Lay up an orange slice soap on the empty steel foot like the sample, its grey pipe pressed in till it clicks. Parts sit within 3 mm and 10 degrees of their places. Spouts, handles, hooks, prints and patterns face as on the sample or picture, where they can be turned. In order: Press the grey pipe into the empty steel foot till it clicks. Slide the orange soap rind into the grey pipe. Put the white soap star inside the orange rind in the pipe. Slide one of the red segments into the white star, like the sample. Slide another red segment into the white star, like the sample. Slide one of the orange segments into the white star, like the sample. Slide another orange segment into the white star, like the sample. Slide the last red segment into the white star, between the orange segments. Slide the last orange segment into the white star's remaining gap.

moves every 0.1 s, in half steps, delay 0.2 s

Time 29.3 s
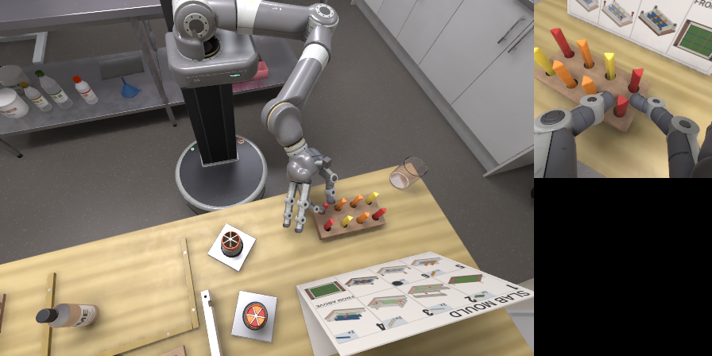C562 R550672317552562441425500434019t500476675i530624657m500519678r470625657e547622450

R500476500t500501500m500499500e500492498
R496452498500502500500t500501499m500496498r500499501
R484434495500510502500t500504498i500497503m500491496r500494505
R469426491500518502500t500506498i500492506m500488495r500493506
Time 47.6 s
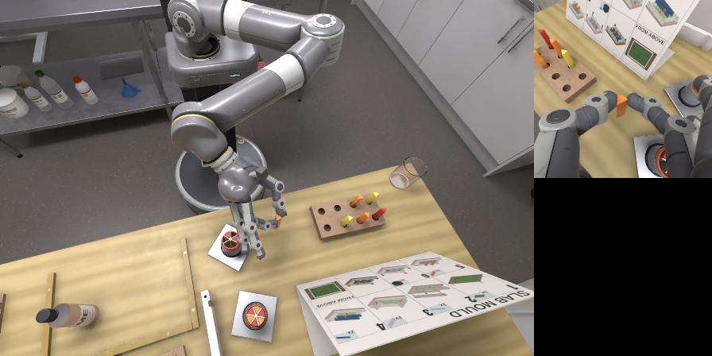C562 R506648295565562457445500416011t500481676i530596676m500515678r470603673e532595388

R412490464500488502500e416456421
R435502472500490502500
R462514481500494500500
R485512493500496500500
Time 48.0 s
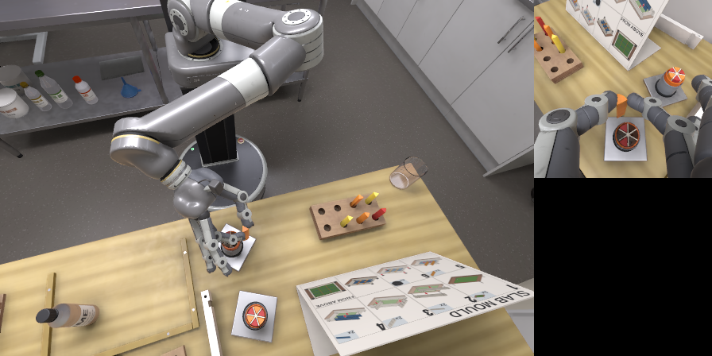C562 R489645288569562463453500412011t500481676i530595676m500515678r470604673e518586374

R496504498
hold
hold
R500510502
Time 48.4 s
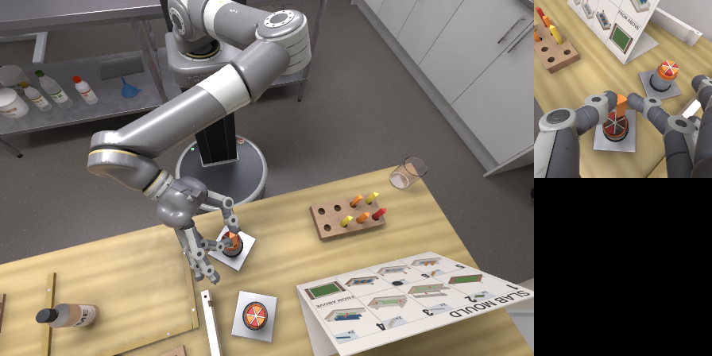C562 R483647285570562466456500410011t500481676i530595676m500515678r470604673e511585368

R498518502498500502500
R498520502
R498518504
R498520502500502500500
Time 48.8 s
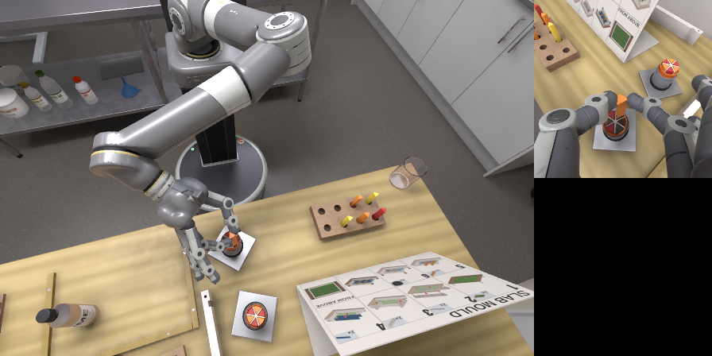C562 R483650285570563465456499410011t500481676i530595676m500515678r470604673e512586368

R498528500e506526495
R500540500e505534493
R500552500500502500500e505538493
R500550500e503536494
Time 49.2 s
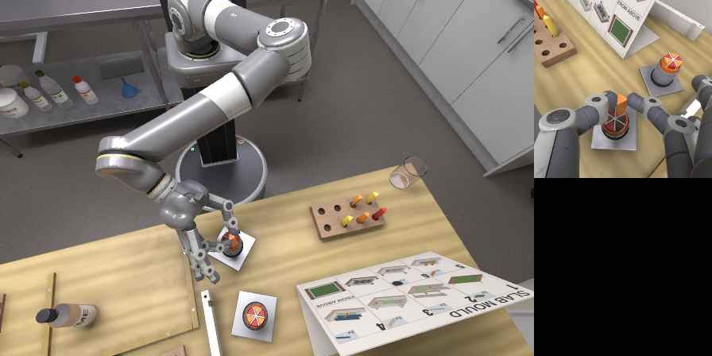C562 R483654286570563465456499410011t500481676i530595676m500515678r470604673e512589368

R500542500500502500500
R500524500
hold
hold
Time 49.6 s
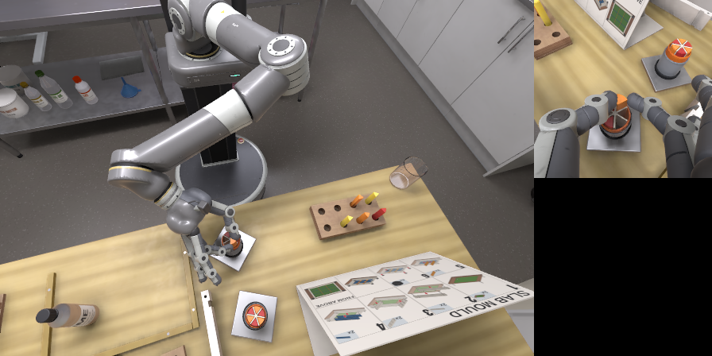C562 R483665286569563464455499411011t500481676i530595676m500515678r470604673e513597366

hold
R500498500t500506498m500491497r500503498
Rt500502499m500497499r500501499
R500498500t500499500m500501500r500501500
R500498500t500498500m500502500
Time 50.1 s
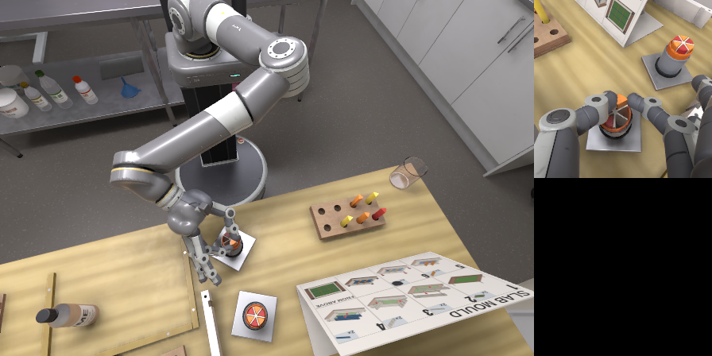C562 R483666286569563464454499411011t500481676i530595676m500515678r470604673e513597366

R500496500t500497500m500503500
R502490500t500495500m500504500
R512478503500498500500t500488500i500514493m500512500r500510493
R529472507500494500500i500517491m500512500r500514491
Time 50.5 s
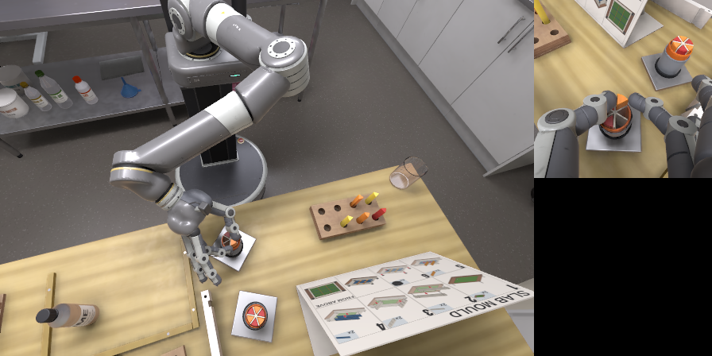C562 R483665286569563464454499411015t500479676i530595676m500518678r470604673e513597366

R560480515500488500500i500517490r500516488e527488528
R588494518500484500500i500515489e540498539
R602502521500482500500i500513490e542502542
R602502523500480500500i500510492r500505496e538504541
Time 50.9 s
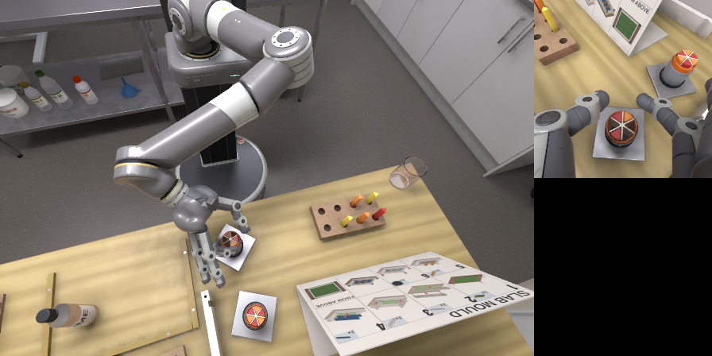C562 R490660287571562467459499409037t500469676i530611668m500529678r470617664e516593370

R601500523502480500500e536504541
R601500523502480498500r500505496e534508539
R602502523500480498500i500501499r500503497
R601502523500480500500
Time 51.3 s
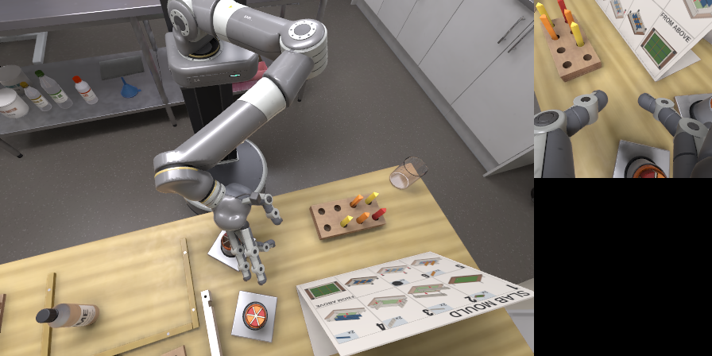C562 R516661293575563479474499403040t500467676i530624658m500531678r470622659e527595382

R601500523500482500500r500502498e528512538
R602500523500482500500r500504496e525514536
R602502523500480500500e521514530
R601500523500480498500e519516528
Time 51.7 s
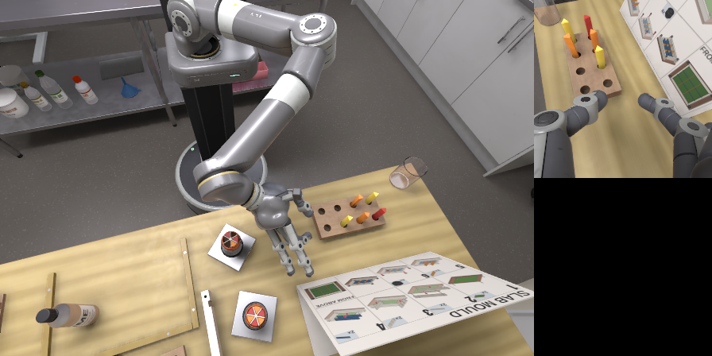C562 R535661298577563489487499401040t500467676i530624657m500531678r470621660e532596388

R601500523500482498500e516516525
R602500523500482500500r500503497e514516521
R602500523500482500500e512516519
R601502523500482498500e509520513
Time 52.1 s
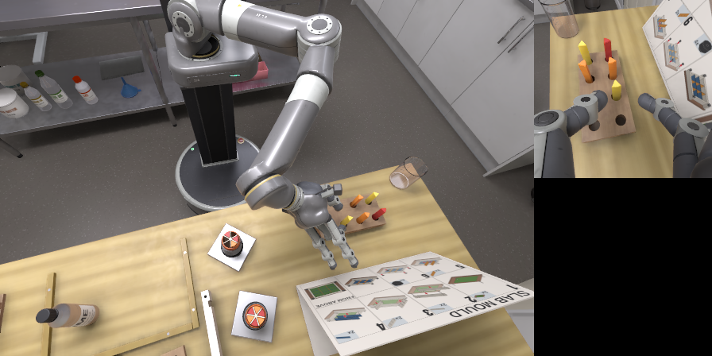C562 R561661304578563503504500400040t500467676i530624657m500531678r470622660e537600395

R598500521500482498500e505516506
R594500520500482500500r500503497e502516504
R574500517500486500500
R551500511500492498500
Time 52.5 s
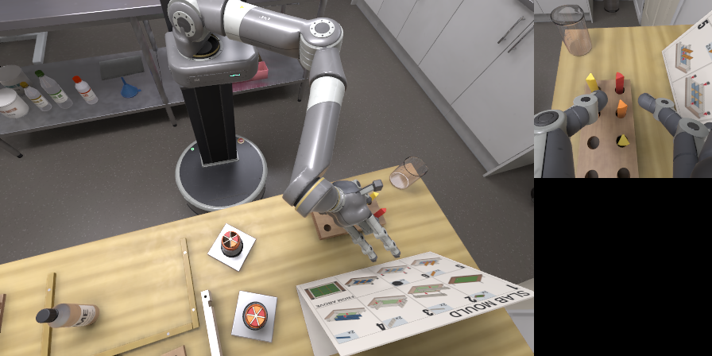C562 R581662309577563513517500401040t500467676i530624657m500531678r470621660e538603397

R524498504r500503497
R506498499
Rr500503497
Rr500503497
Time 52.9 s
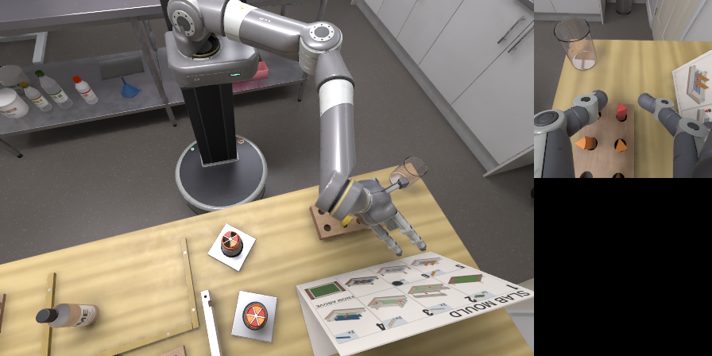C562 R594662311576563519524501403040t500467676i530624657m500531678r470619662e538605396

Rr500503497
Rr500503497
R498512500t500505500m500494500r500507494
R498532500r500508493
R500544500t500505500m500494500e500526496
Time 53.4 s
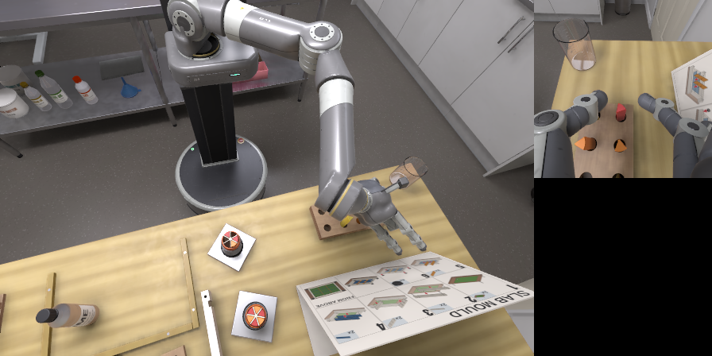C562 R594662311576562519524500403040t500467676i530624657m500531678r470617664e538605396

R500544500t500505500m500494500e500528496
R500530500t500505500m500494500e500518498
R500510500t500505500m500494500e500506500
Rt500505500m500494500e502506502
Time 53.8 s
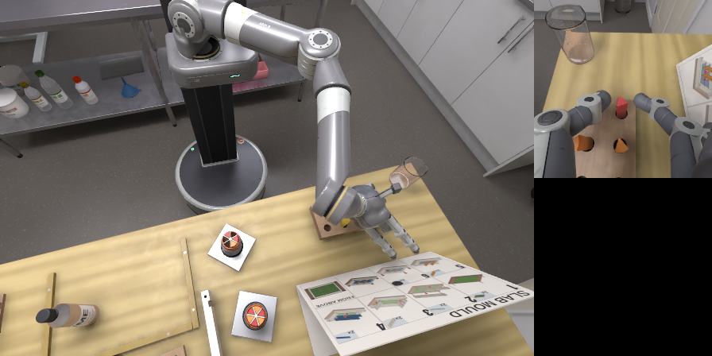C562 R593670311576562519524501403028t500473676i530624657m500524678r470621660e538610396

Rt500505500m500494499
Rt500505500m500494499
R498504500t500505500m500494500
R500486500t500505500
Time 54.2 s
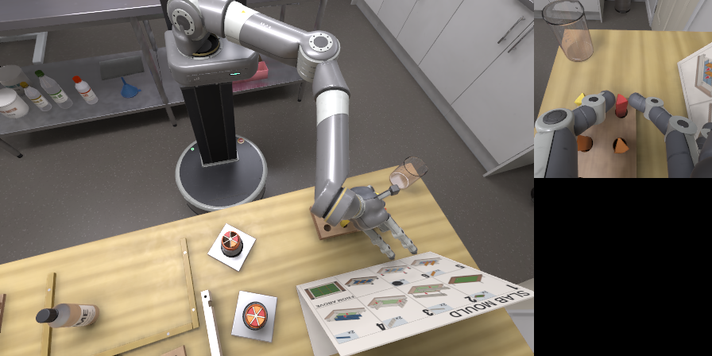C562 R594671311576562519524500403014t500479676i530624657m500516678r470621660e538611396

R500460500t500503499m500496499r500503497
R498432500498508500500t500506498i500495504m500492496r500500499
R494410503500520500500t500503500i500501500m500496500r500503497e516452547
R482412502500530500500t500503501m500497501e519456556
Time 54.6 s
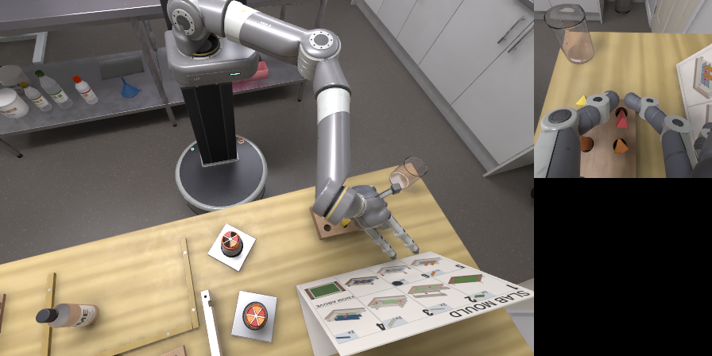C562 R594668311576562519523500403005t500483676i530624657m500511678r470621660e538609396

R457434494500536500500t500503501e517466557
R430460486500536500500t500504500e515480549
R412482482500536500500t500501500e512492539
R404492481500536500500t500504498i500499502m500494497r500503497e509496531
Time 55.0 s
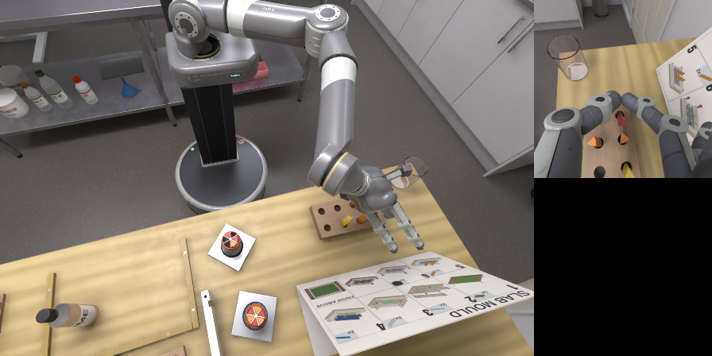C562 R589650311578562502502500400000t500486676i530624657m500508678r470620661e542599407

R400496481500536500500i500495505m500494498r500501499e506498524
R398496479500536500500i500493506r500499501e503498514
R398496479502536502500t500503499r500499501e503502510
R398496479502538502500m500495498r500499500e503506508
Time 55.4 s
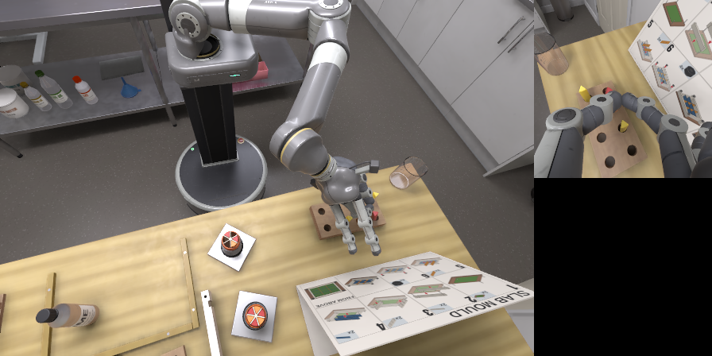C562 R565647305575562477471500404000t500488676i530622659m500507678r470619662e544598415

R400496479500538500500i500496503r500499501e503510506
R400496479498536500500t500502499i500495504e502514502
R400496479500536502500m500496498r500496503e502514500
R400496479500538502500i500497502r500499501e500512496
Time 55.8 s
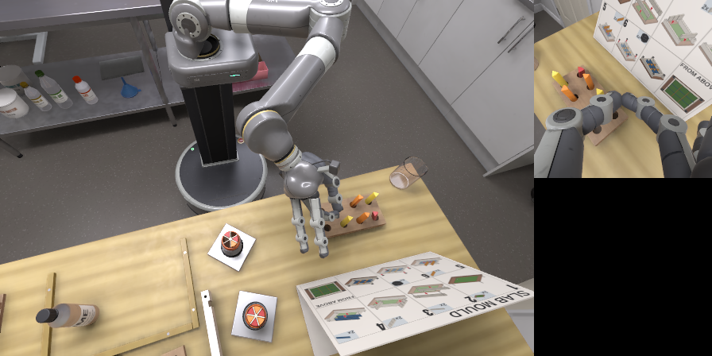C562 R545646301567562459448501415000t500487676i530617663m500507678r470617663e544599417

R399496477500538500500i500499500e501516494
R399496477500538500500e499522486
R399496477500538502500i500498501
R400496479500538502500
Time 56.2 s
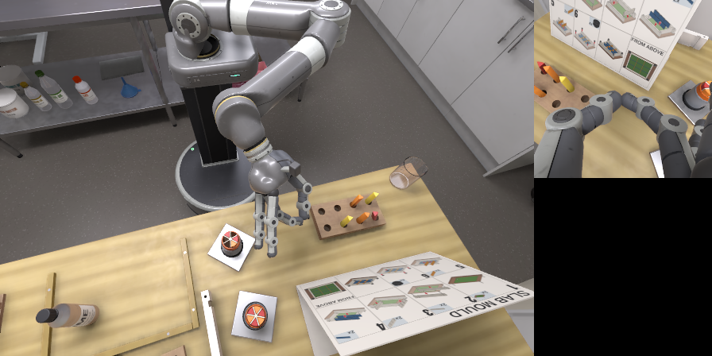C562 R519645295551562440424501435000t500487676i530612667m500507678r470615665e544602414

R402494479498538500500e496522482
R401496477498538500500e494526476
R404500479500536502500e491524473
R418506481500530502500
